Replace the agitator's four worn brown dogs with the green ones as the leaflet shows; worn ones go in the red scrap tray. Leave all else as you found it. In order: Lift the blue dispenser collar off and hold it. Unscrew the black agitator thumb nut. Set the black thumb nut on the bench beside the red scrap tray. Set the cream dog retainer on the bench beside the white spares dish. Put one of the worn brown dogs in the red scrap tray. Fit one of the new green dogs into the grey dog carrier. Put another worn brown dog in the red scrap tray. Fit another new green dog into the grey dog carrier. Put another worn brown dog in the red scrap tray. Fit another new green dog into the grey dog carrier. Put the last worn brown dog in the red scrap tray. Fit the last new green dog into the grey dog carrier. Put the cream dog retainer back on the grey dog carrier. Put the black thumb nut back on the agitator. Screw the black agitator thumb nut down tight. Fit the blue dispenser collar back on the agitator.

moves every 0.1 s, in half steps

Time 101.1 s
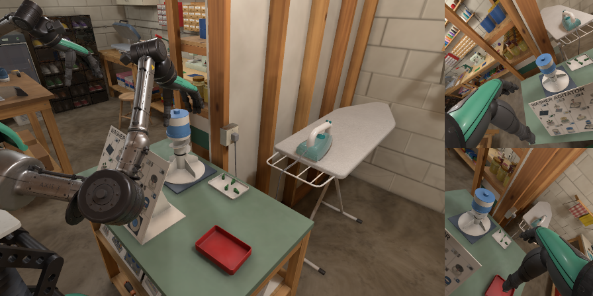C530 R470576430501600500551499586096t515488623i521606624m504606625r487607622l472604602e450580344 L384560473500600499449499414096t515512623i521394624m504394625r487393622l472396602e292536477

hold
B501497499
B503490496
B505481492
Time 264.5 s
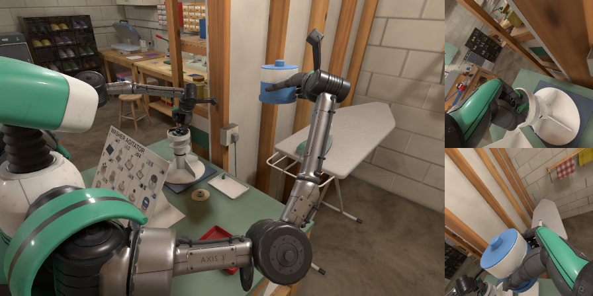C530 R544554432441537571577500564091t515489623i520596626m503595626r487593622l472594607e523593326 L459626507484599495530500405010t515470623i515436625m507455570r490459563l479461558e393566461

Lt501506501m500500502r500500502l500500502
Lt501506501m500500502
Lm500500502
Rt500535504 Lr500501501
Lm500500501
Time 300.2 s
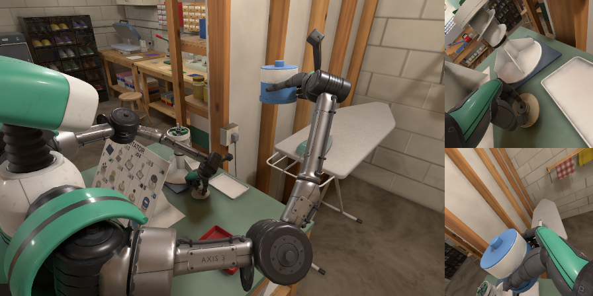C530 R545554432441537571577500564091t515489623i520595626m503595626r487593622l472594607e523593326 L477676468500600500569500428016t515475624i516433626m506457565r491459558l479460552e417593451

L495434504500502500500m500499498r499499499l500499499e488460514
L490426510500506500500e479452518
L482420516500512500500e470450523
L476416525500518500500m500499500r500499499
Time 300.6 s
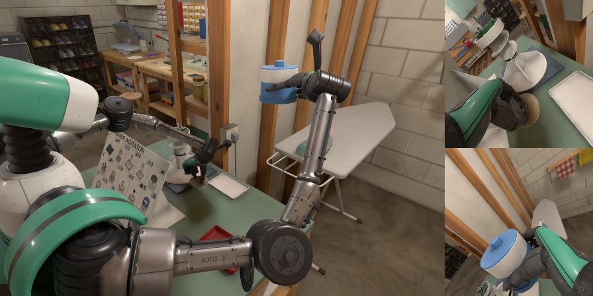C530 R545554432441537571577500564091t515489623i520595626m503595626r487593622l472594607e523593326 L475660470500600500565500424016t515475624i516433626m506456563r490458557l478459551e411583455

L472414529501520502500
L470414530500522503500
L473414530498522501500
Re500500500 L473414530500520500500e445452513
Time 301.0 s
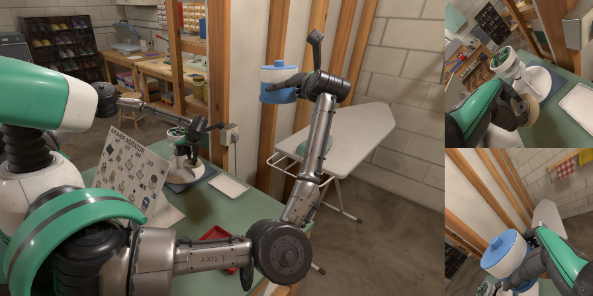C530 R545554432441537571577500564091t515489623i520595626m503595626r487593622l472594607e523593326 L468642477500600500552500415016t515475624i516433626m506455563r490458556l478459551e399573460

L472412529500520500500e444454509
L470412530501522502500e443462507
L470416533501522502500e444466505
L466418535500522500500e442470503
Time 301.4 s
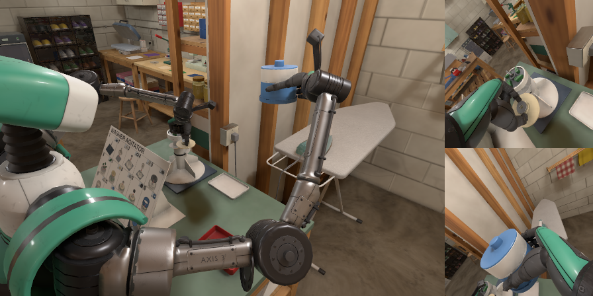C530 R545554432441537571577500564091t515489623i520595626m503595626r487593622l472594607e523593326 L462623483500600501537501407016t515475624i516433626m506455563r490458556l478459551e387564462

L459428543498522501500e435480503
L451444551498524501500e431492504
L444462562500524500500t502485496r500499499e425502503
L440478567502522499500
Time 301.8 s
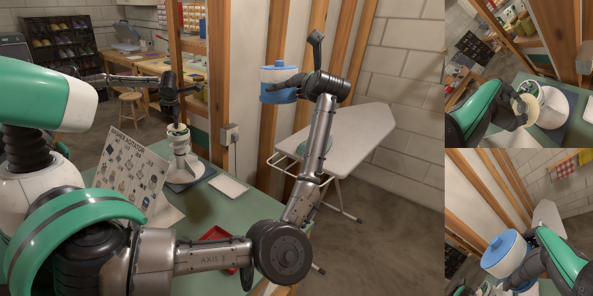C530 R545554432441537571577500564091t515489623i520595626m503595626r487593622l472594607e523593326 L452610494500600500520500402016t515475624i516433626m506455563r490458556l478459551e371562462

L442490563500520500500
L449496555500518500500
L463506540500512500500
L478516521501506502500
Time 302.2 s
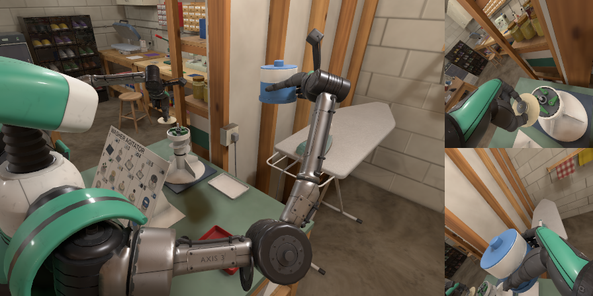C530 R544554432441537571577500564091t515489623i520595626m503595626r487593622l472594607e523593326 L441609506500600500508500400016t516475624i516433626m506455563r490457556l478459551e359566462

L490516507
L498508501502500499500
hold
hold
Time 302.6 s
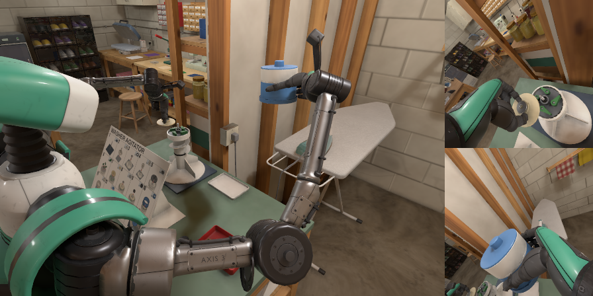C530 R545554432441537571577500564091t515489623i520595626m503595626r487593622l472594607e523593326 L440612508500600500506500400016t516475624i516433626m506455563r490457556l478459551e358568462

hold
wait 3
L515500504
L530502507
L539502509e540488503
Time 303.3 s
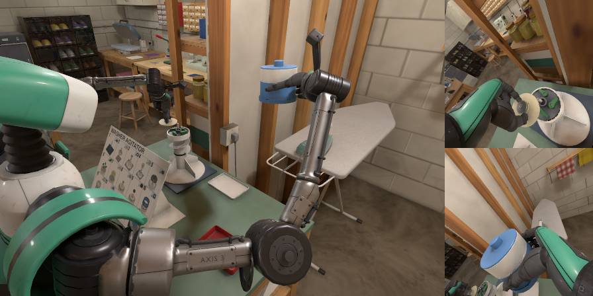C530 R544554432441537571577500564091t515489623i520595626m503595626r487593622l472594607e523593326 L443612508500600500507500400016t516475624i516433626m506455563r490457556l478459551e361567463

L539502509e538486501
L536502508
L529506506
L517506502
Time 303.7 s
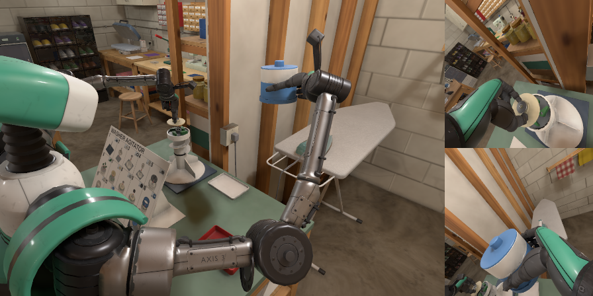C530 R545554432441537571577500564091t515489623i520595626m503595626r487593622l472594607e523593326 L451613510500600500507500400016t516475624i516433626m506455563r490457556l478459551e369565463

L506506501
L500506500
L499508498
hold
